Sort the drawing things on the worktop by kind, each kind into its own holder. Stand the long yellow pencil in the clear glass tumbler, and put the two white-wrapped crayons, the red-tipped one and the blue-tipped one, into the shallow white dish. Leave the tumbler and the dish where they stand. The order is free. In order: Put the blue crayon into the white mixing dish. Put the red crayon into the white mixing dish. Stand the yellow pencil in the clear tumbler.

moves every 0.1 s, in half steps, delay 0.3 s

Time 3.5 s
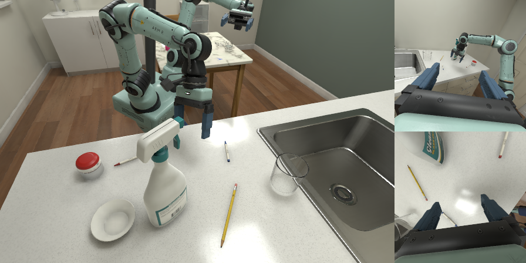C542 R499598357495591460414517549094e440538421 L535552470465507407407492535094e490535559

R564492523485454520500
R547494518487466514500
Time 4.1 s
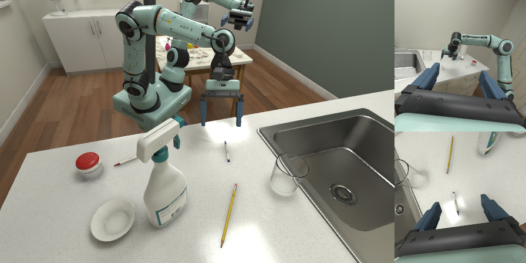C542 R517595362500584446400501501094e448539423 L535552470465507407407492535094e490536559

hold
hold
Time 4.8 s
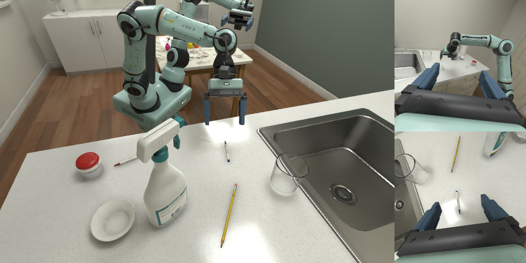C542 R518595363502584445400500497079e449539423 L535552470465507407407492535094e490536559

R525588478
R525588478
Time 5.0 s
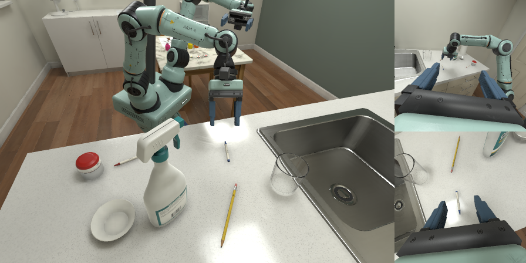C542 R519597362501583445400500498049e449539423 L535552470465507407407492535094e490536559

R517572481
R512550488
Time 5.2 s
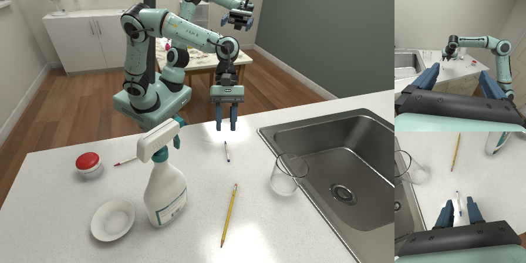C542 R520602361500583445400499498030e452540422 L535552470465507407407492535094e490536559

R505528493
hold
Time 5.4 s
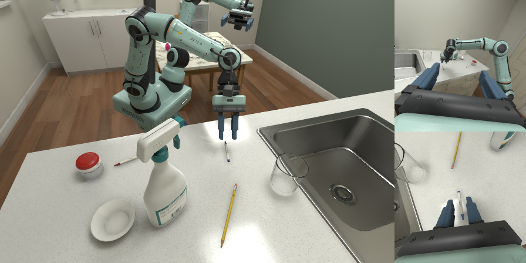C542 R522609359501583445400500498030e455542421 L535552470465507407407492535094e490536559

hold
hold
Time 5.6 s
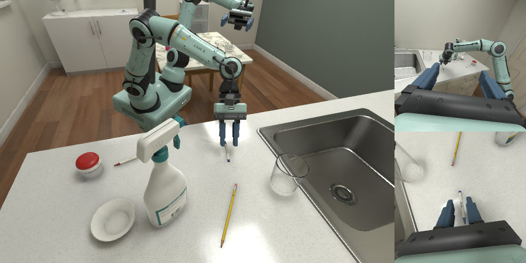C542 R523614358501583445400500498030e458544421 L535552470465507407407492535094e490536559

hold
hold
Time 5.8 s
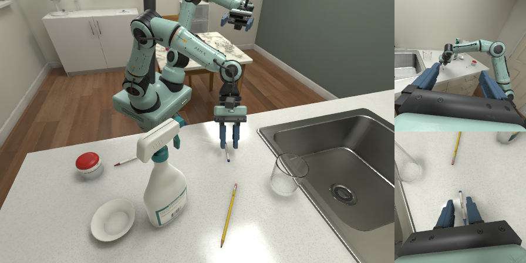C542 R524615357501583445400500498030e458544420 L535552470465507407407492535094e490536559

R500502500
R500504500
R497508501
R497512501
R497514503
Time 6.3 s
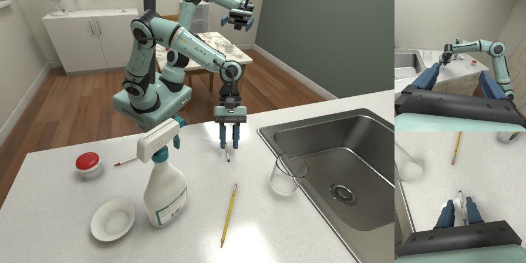C542 R524615357501583445400500498030e458544420 L535552470465507407407492535094e490536559

R497516501
R497516501
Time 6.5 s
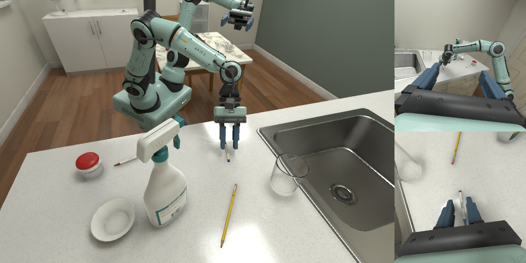C542 R523616357501583445400500498030e458544420 L535552470465507407407492535094e490536559

R498514499
R500514500
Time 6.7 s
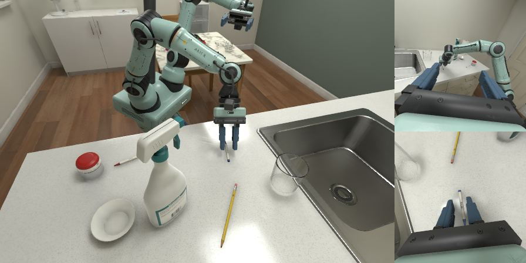C542 R523617358501583445400500498030e458544420 L535552470465507407407492535094e490536559

R500514500
R500516500
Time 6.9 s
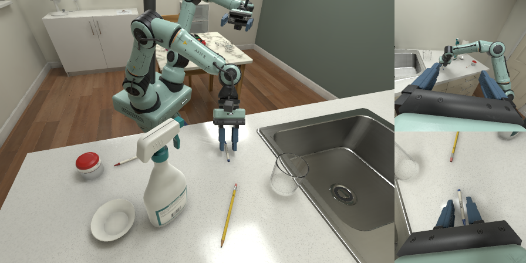C542 R523619358501583445400500498030e459544420 L535552470465507407407492535094e490536559

R500516500
R500500500
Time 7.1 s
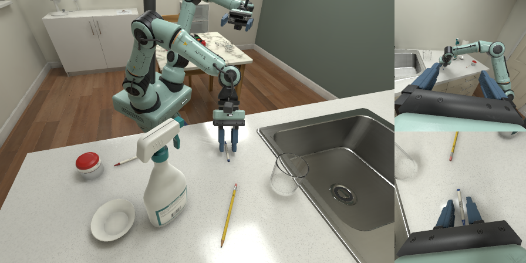C542 R523619358501583445400500498030e459544420 L535552470465507407407492535094e490536559

hold
hold
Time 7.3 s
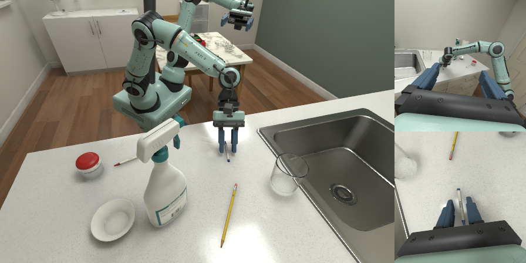C542 R523620358501583445400500498030e459544420 L535552470465507407407492535094e490536559

hold
hold
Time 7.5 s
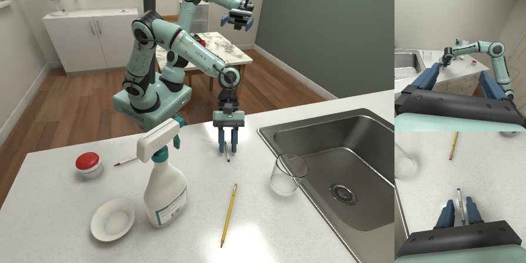C542 R523620358501583444400500498030e459544420 L535552470465507407407492535094e490536559

hold
R500500500500500500470
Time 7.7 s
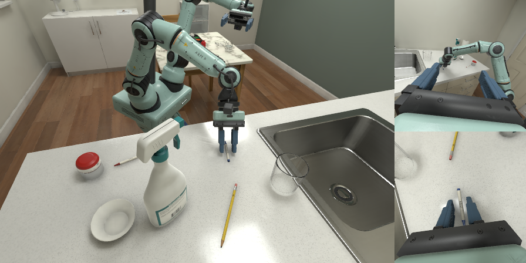C542 R523620358501583445400500498030e459544420 L535552470465507407407492535094e490536559

hold
hold
hold
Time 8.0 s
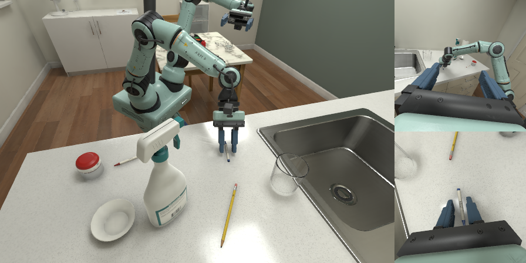C542 R523620358501583445400500498030e459544420 L535552470465507407407492535094e490536559

hold
hold
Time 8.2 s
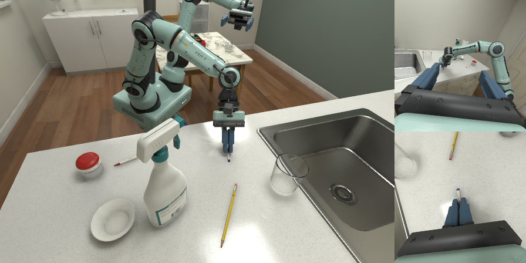C542 R523620358501583445400500498006e459544420 L535552470465507407407492535094e490536559

R498490499
R494480498500502500500
R479460493
R461446485503504499500
R431440473504504500500
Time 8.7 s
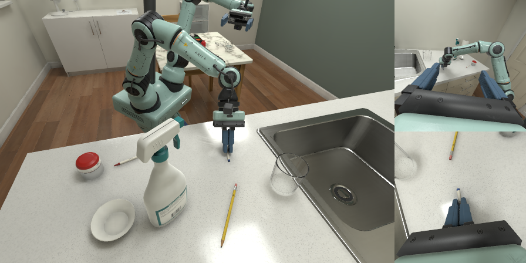C542 R523619358501583445400500498006e459544420 L535552470465507407407492535094e490536559

R403446461504506500500
R381458452504506502500
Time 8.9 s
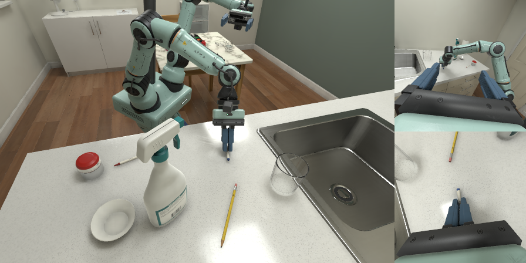C542 R521616357501583445400500499006e456543420 L535552470465507407407492535094e490536559

R368472446504506502500
R364480440504506502500
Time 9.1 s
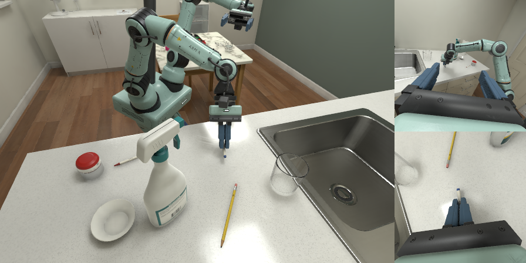C542 R516611355500584446400500500006e450541420 L535552470465507407407492535094e490536559

R365486434504508500500
R368486427504508500500
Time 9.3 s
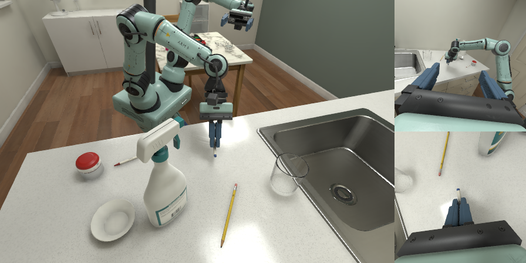C542 R506608352499585447400500501006e443539420 L535552470465507407407492535094e490536559

R371488419504508500500
R379488412503506499500
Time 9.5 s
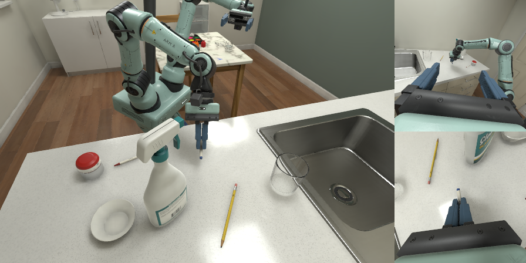C542 R498607348498585447400500503006e439538420 L535552470465507407407492535094e490536559

R385488403503506499500
R390488395502508501500
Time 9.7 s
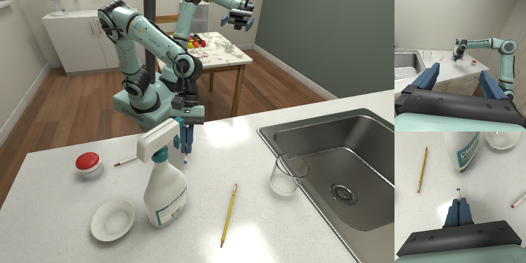C542 R487606343497586449400500505006e434537420 L535552470465507407407492535094e490536559

R394488390502508501500
R401490386502506501500
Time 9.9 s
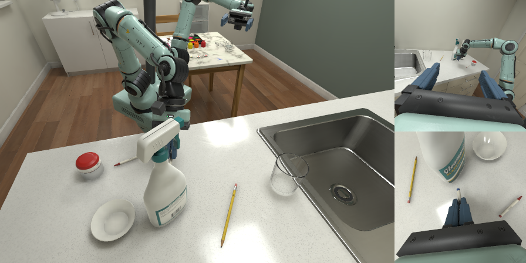C542 R475605335497586450400500507006e430537420 L535552470465507407407492535094e490536559

R408496389503506499500
R420504401
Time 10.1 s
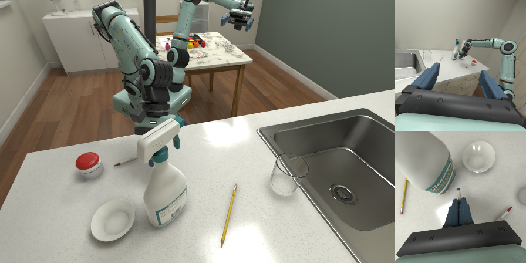C542 R468604329496587451400500509006e431538419 L535552470465507407407492535094e490536559

R435514418502504501500
R454518444
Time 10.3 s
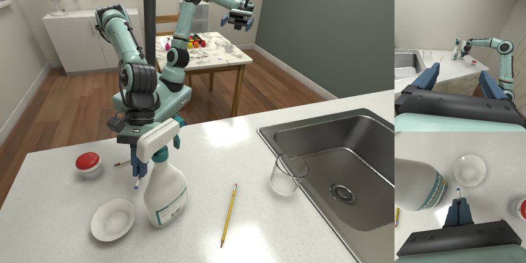C542 R458603318494587452401500511006e436541414 L535552470465507407407492535094e490536559

R473518467500502500500
R487514484
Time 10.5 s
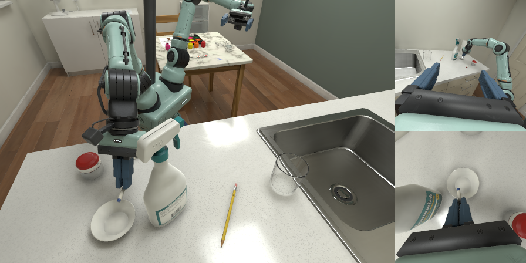C542 R451604310494588453401500513006e439545409 L535552470465507407407492535094e490536559

hold
hold
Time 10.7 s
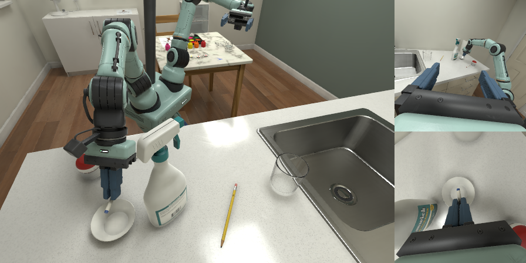C542 R448605307493588453401500514006e439546408 L535552470465507407407492535094e490536559

hold
hold
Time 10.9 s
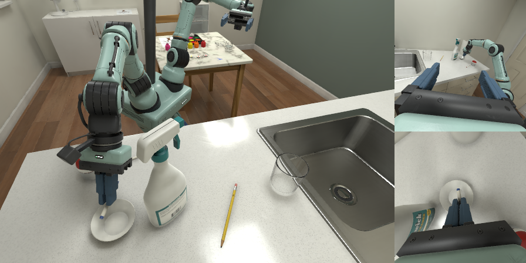C542 R446606305493588453401500514006e440547406 L535552470465507407407492535094e490536559

R500506500506500500500
R499512497513500499500
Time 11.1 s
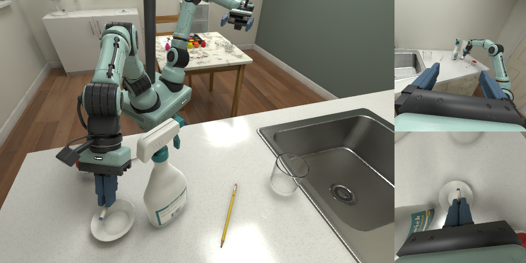C542 R446606304493588453401500514006e440548406 L535552470465507407407492535094e490536559

R501524492525500498500
R500536489534500497500
R502544490536500496500
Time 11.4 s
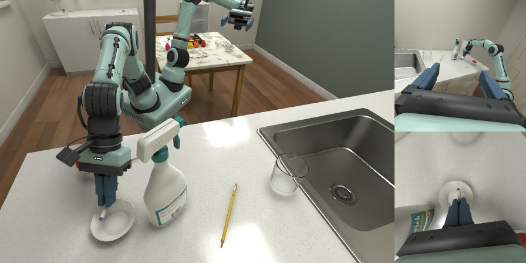C542 R446607305493589454401500514006e440549405 L535552470465507407407492535094e490536559

R501544492532500496500
R500534496521500496500
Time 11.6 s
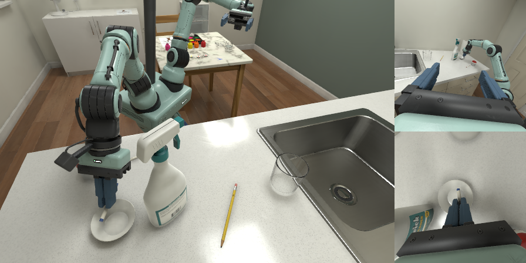C542 R446609304494592460401500514006e442554400 L535552470465507407407492535094e490536559

R499524497512500497510
R500512500505500498508
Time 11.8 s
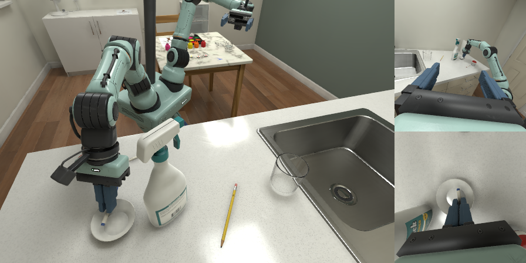C542 R446612303495595470401499514006e443561394 L535552470465507407407492535094e490536559

hold
R500502500
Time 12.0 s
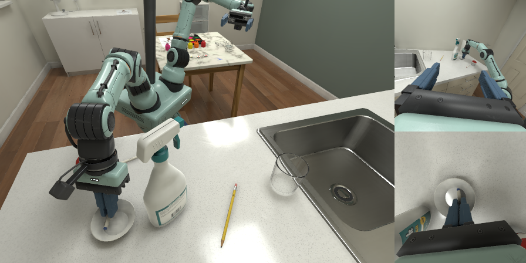C542 R446614303496597475401499514006e442563392 L535552470465507407407492535094e490536559

hold
hold
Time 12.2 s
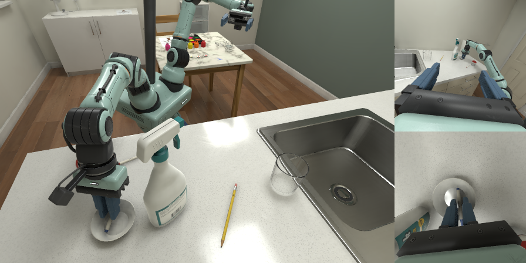C542 R446616303497597477401500514014e442565390 L535552470465507407407492535094e490536559

R501492498
R500480500500502500500
R498460504497510501500
R496446509494518504500
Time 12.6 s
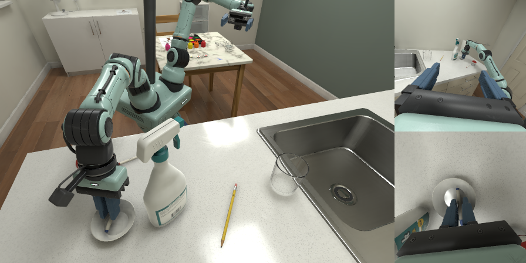C542 R446616303497597477401500514014e442565390 L535552470465507407407492535094e490536559

R494438530491530507500
R493438552488538508500
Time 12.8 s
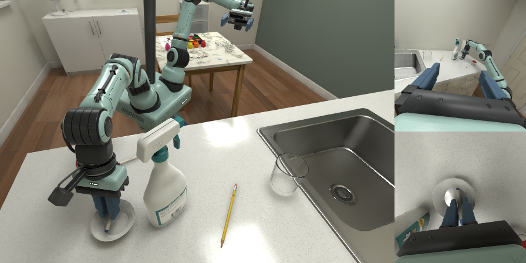C542 R446615302497597477401500514014e442566390 L535552470465507407407492535094e490536559

R493450578487546510500
R490462596485548509505
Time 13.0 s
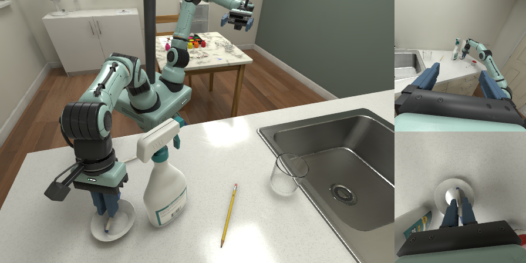C542 R446610303494597476402499520014e443563392 L535552470465507407407492535094e490536559

R490480606485550509500
R489496613485550509505
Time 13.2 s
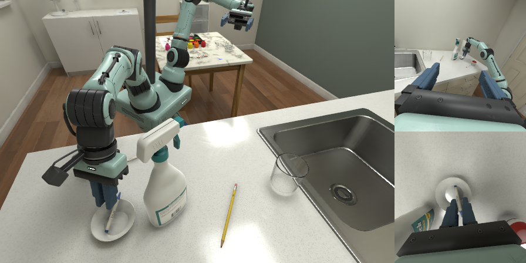C542 R446605307489596473405498530014e444555399 L535552470465507407407492535094e490536559

R490512615485550509500
R490524615485550509500
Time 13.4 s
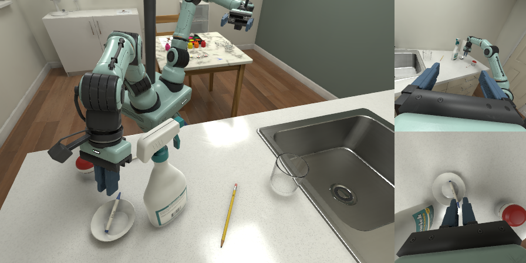C542 R445603313484595472409497540020e443551403 L535552470465507407407492535094e490536559

R490536611485550509500
R489546602485548511500
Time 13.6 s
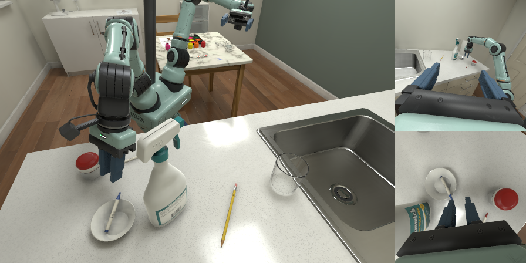C542 R445602324477593471417497556025e436541415 L535552470465507407407492535094e490536559

R489552582487546510500
R489552561490540509505
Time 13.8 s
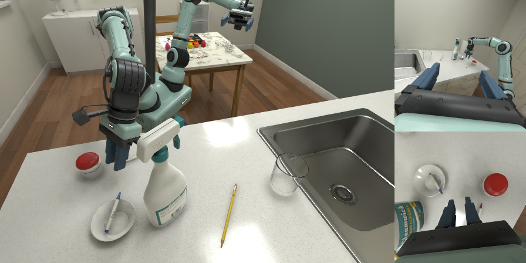C542 R444603331472591470423497564025e433539417 L535552470465507407407492535094e490536559

R491544537493532506500
R492534518494522504500
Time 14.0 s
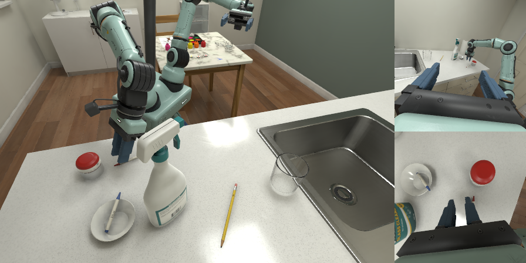C542 R444606340466589471432498574025e428537420 L535552470465507407407492535094e490536559

R494520508
hold
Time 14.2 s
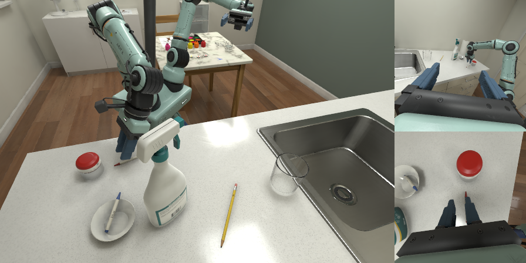C542 R443611345460587472442499581029e426537421 L535552470465507407407492535094e490536559

R499504502
hold
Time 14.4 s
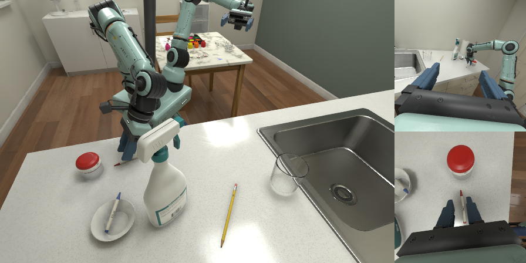C542 R442614347457586474448500585030e428537420 L535552470465507407407492535094e490536559

hold
hold
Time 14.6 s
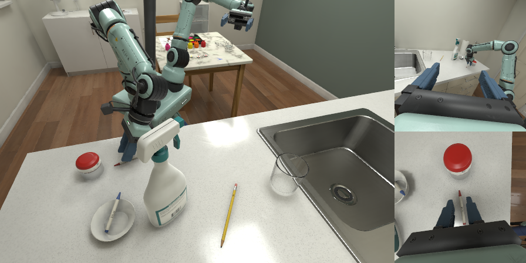C542 R442615348456586474450500586030e428537420 L535552470465507407407492535094e490536559

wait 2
R500506500
R500512500
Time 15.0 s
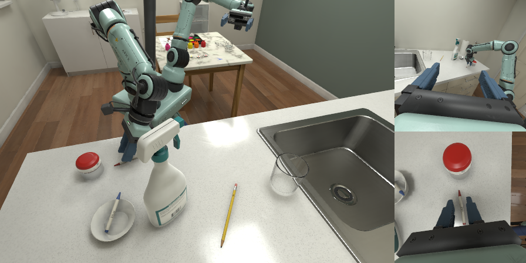C542 R442615348456586474450500586030e428537420 L535552470465507407407492535094e490536559

R500522500
R500526500502500501500
R500526500
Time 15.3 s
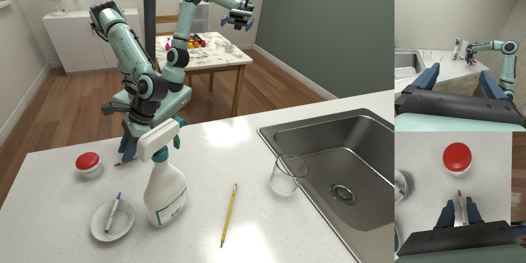C542 R442616348456586474450500586030e428537420 L535552470465507407407492535094e490536559

R502520501
hold
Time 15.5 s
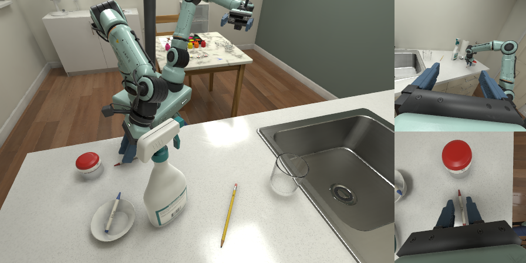C542 R442618348456586474450500586030e429537420 L535552470465507407407492535094e490536559

R500504500
hold
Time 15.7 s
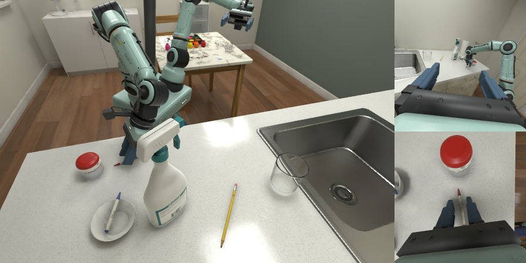C542 R442620348456586475450499586030e430538419 L535552470465507407407492535094e490536559

R500500500500500500470
hold
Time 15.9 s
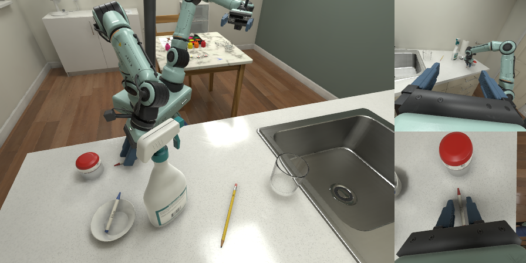C542 R442620348456586475450499586030e431538419 L535552470465507407407492535094e490536559

hold
hold
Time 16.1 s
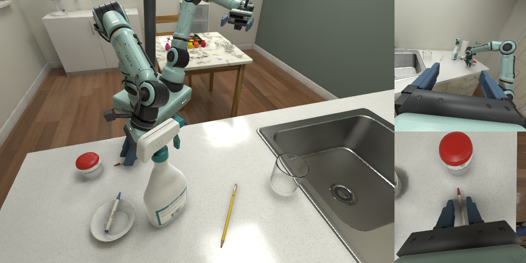C542 R442620348456586475450499586028e431538419 L535552470465507407407492535094e490536559

hold
hold
